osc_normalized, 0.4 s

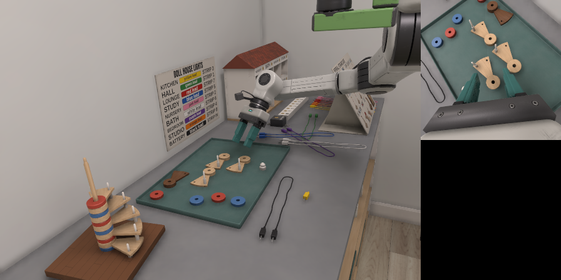R 802 -218 87, 26 54 -80, 90 -43 0, 52. Base. Camera 351 672 509, 51 -77 -38, -85 -51 -10

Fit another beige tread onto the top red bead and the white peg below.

[-0.012, -0.007, -0.189, 0.000, 0.000, 0.000, -0.10, 0.000, 0.000, 0.000]
